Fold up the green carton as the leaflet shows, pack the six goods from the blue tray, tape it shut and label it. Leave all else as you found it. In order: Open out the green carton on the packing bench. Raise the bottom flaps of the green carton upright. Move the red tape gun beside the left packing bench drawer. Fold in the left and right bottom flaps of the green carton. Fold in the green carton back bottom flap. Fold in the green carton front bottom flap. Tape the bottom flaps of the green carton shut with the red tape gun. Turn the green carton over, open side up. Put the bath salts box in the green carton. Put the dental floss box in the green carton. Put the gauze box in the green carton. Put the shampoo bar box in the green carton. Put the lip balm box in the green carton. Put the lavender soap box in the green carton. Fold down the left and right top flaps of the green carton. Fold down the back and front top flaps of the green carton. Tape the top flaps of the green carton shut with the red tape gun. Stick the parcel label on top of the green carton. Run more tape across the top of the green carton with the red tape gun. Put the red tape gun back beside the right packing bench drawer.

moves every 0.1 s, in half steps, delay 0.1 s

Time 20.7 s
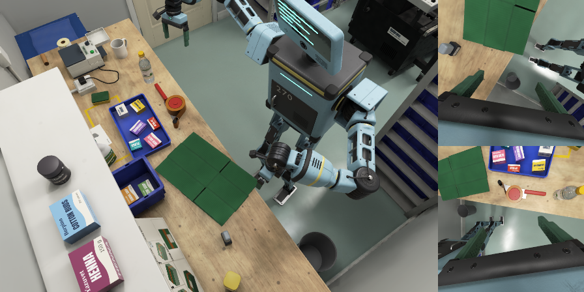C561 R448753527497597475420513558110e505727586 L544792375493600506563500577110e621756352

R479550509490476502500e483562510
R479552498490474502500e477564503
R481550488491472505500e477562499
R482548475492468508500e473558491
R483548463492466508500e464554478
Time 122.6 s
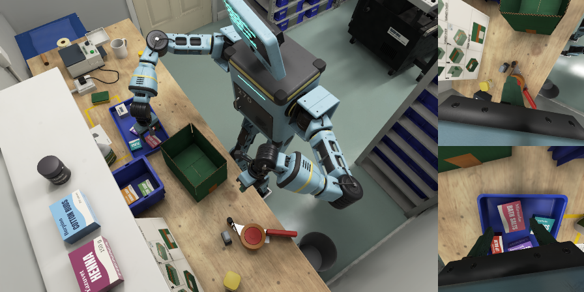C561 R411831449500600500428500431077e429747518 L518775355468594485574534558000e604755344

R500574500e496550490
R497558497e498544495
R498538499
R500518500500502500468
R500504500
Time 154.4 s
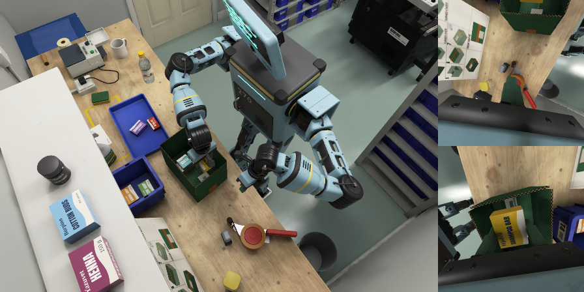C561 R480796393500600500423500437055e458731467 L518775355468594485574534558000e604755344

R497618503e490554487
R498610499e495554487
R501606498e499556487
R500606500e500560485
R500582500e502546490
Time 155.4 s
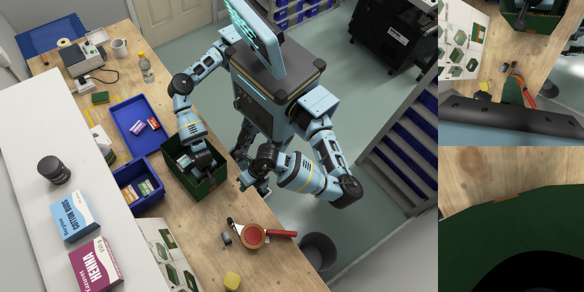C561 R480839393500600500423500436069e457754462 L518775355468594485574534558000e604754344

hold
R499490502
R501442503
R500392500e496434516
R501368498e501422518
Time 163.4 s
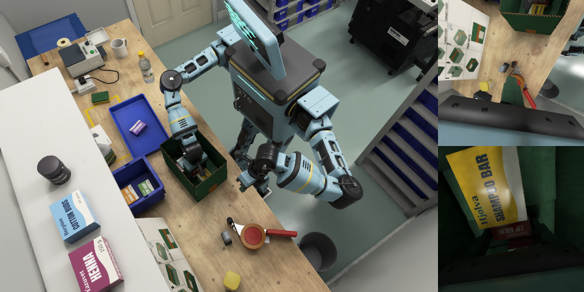C561 R469847407500600500423500437087e445761474 L518775355468594485574534558000e604755344

hold
R500490500
R500444500
R500392500e493436517
R500366500e495422517
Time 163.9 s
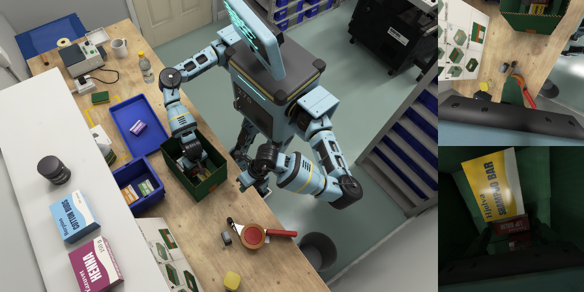C561 R469839406500600500422500437088e444759475 L518775355468594486574534558000e604755344

R504366502e499426517
R504370502e502432516
R497370503500498500505e505434519
R470394524500496500500e493450538
R439422548500494500500e476464564
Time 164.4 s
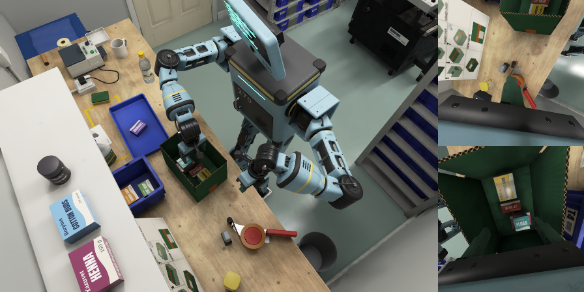C561 R468803407500600499423499436093e444739480 L518775355468594485574534558000e604755344

R412460572501490498500e461486583
R396486584501490498503e456502594
R390494588502490501500e461508599
R390494586502488501500e471512596
R390498586500488500500e477516592
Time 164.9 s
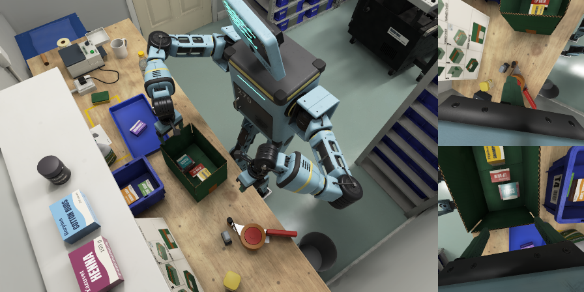C561 R442795428500600500429500430096e435735503 L517775355468594486574534558000e604755344

R388498588500490500500e485514589
R390504588500490500500e488518580
R390502586500490500505e494518571
R388506588502490501500e497518559
R391510585502488501500e500518552
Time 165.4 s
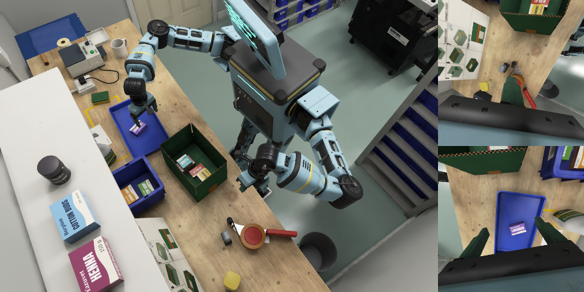C561 R411795453500600499437500423101e430740526 L518775355468594485574534558000e604755344

R401536576500490500497e498526540
R417564565499492502500e497534529
R448594541e494542515
R476612516e493546501
R494626500500500500500e493550491
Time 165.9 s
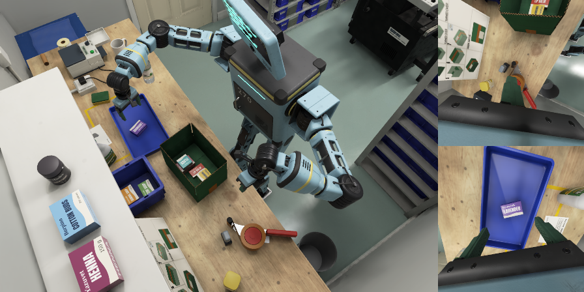C561 R390811470500600500442500418098e430748536 L518775355468594485574534558000e604754344

R499614497e494546489
R501570498e499528493
R501524498
R501498498
hold
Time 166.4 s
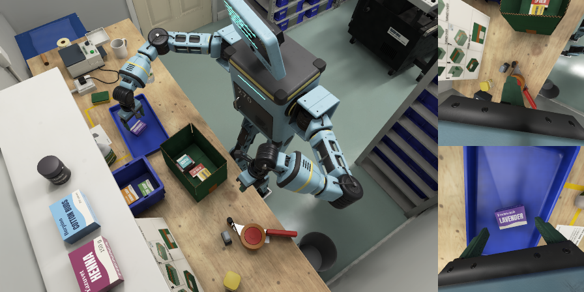C561 R389831470500600500442500418098e429757534 L518775355468593485574535558000e604754344

hold
hold
R498532504
R497566507500502500500
R497576507
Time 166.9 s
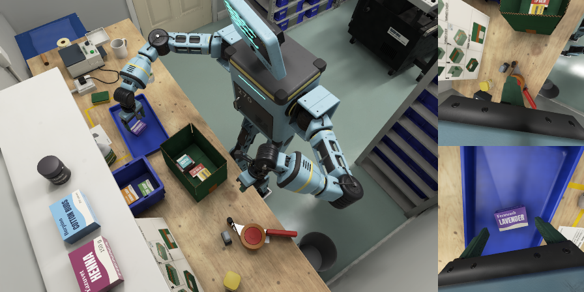C561 R389836470500600500442500418098e429758534 L518775355468594485574534558000e604754344

R497560501
R500538500
R501518498500500500468
hold
hold
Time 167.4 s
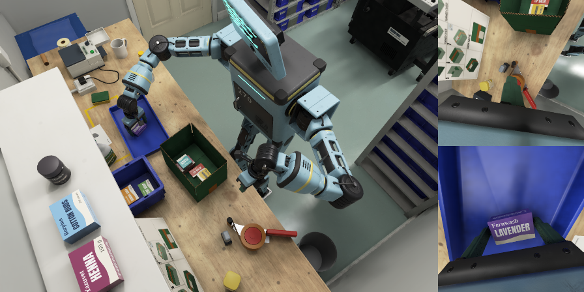C561 R389847471500600500442500419086e429765532 L518775355468594485574534558000e604754344

hold
R499492502
R501456503e500472511
R502412501e501452518
R501380498e502446520
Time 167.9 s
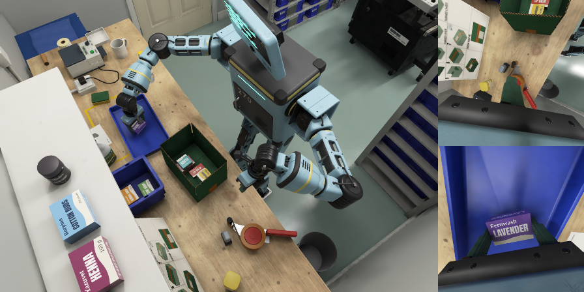C561 R389841471500600500442500419077e428763533 L517775355468594485574534558000e604755344

R502370501e504448517
R502370501e505450513
R506368496e507448505
R531386478500502500500e507452494
R556402454500506500500
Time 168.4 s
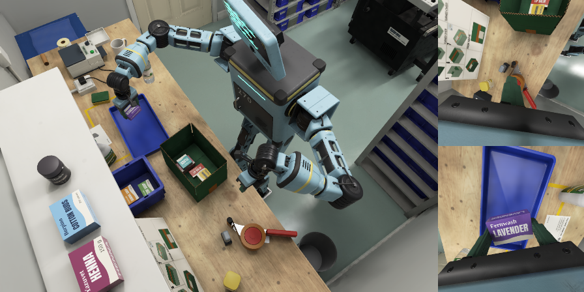C561 R390806470500600500441500419077e430748537 L518775355468594485574534558000e604755344

R583440435502508501500
R600476420503508499500
R608492413501510498500e499480445
R609496411500510500500e503476436
R610498414500510500500e506480429
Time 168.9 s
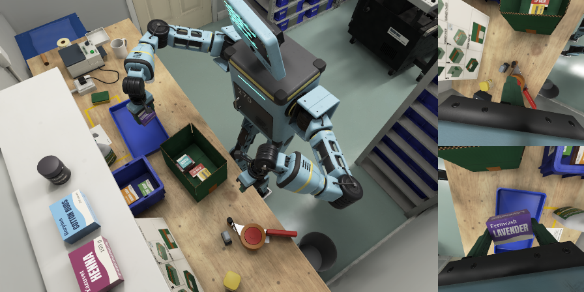C561 R415795450500600500435500424077e430740528 L518775355468594486574534558000e604755344

R610496412498510499500e512482420
R608500413500510500500e516486414
R608504413500510500500e521488407
R609506411500510500500e529488404
R609504411498510499500e537490401
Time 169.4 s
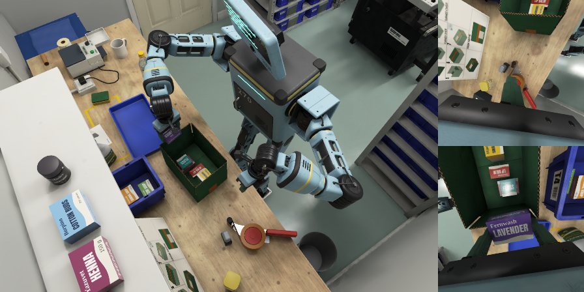C561 R445795425500600500428500431077e434735505 L518775355468594485574534558000e604755344

R608500413498510499500e548492401
R601504419500510500500e552496407
R564502451500506500500
R521502485
R497498501
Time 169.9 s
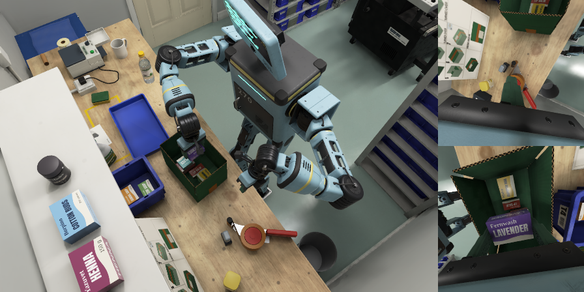C561 R469796406500600501423500437077e446734480 L518775354468594486574534558000e604755344

hold
hold
hold
R498552499
R498604499
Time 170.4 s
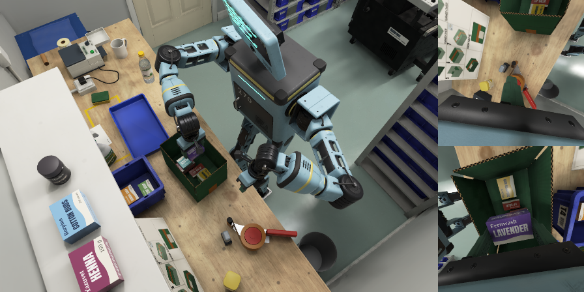C561 R469797406500600500423500437077e446734480 L518775355468594485574534558000e604755344

R498624499e490560487
R499616497e495554487
R500616500e499558487
R502612501e501560487
R500586500e502548490
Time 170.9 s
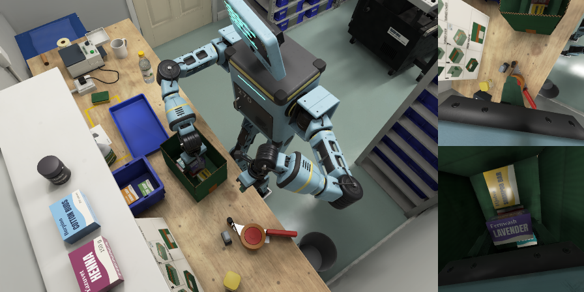C561 R469830407500600501423500436077e444750477 L518775355468594485574534558000e604755344

R500564500e501536492
R499532497e502518496
R500514500500500500514e502508501
R500504500
hold
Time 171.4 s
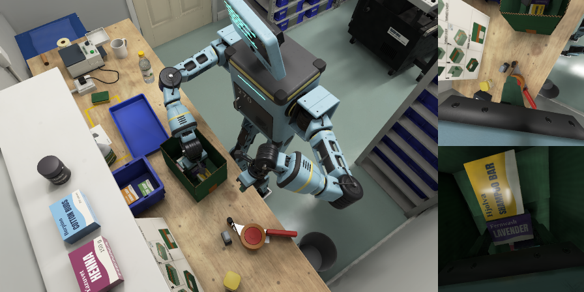C561 R469842407500600500423500436086e444758475 L518775355468593485574535558000e604755344

hold
R500492500
R500446500
R499398502
R499376502e497428518
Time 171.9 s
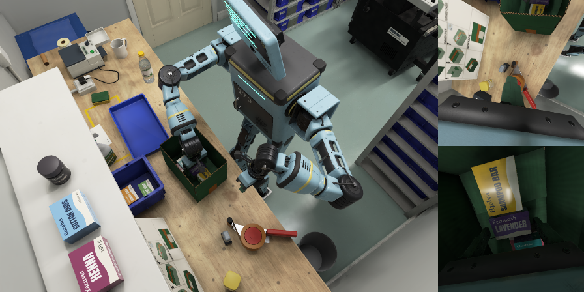C561 R469834406500600500423500436091e444756475 L518775355468594485574534558000e604755344

R502378501e502428516
R502378501500500500500e505434513
R502382501500506500503e508440512 L501506498502500501500
R499410497500528500500e512452507 L503524499514498504500
R498444495500550500504 L504546495525494508500
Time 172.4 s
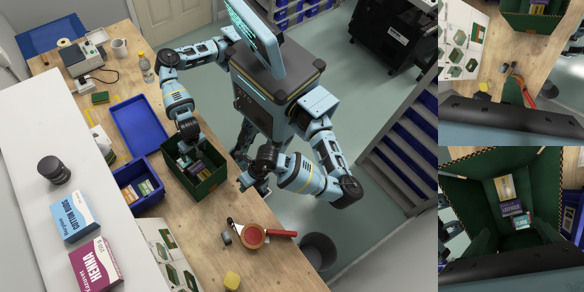C561 R469801407500600499420499440094e445737480 L518776355467594487573534559000e604755344

R499470493500564500500 L506558492532492511500
R497484492500570500504 L506564492535492510500
R497488492500570500500e511480494 L505562493535492510500
R496488494500570500504e513478495 L505562493537494511500
R496488494500572500500e510482496 L505562493536494513500
